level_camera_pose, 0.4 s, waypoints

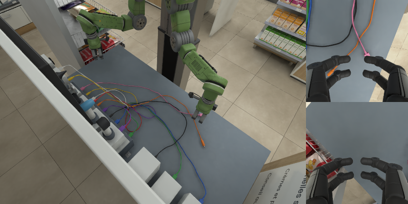R -341 750 800, 0 100 0, 21 0 -98, 15, tips 19 -16 130, 18 16 130, -18 16 131, -18 -16 131. L 252 761 383, 3 100 -2, 58 0 81, 28, tips 18 22 131, 18 -22 130, -18 -22 131, -18 21 130. Base. Camera 821, 0 85 52, 100 -1 0
R415687450500600500521500402015t500500500i500500500m500500500r500500500 L563690346503600498558500581028t500500500i500500500m500500500r500500500 B500500500

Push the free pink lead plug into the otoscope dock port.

Rr500499500 L563694352500600500513500599028
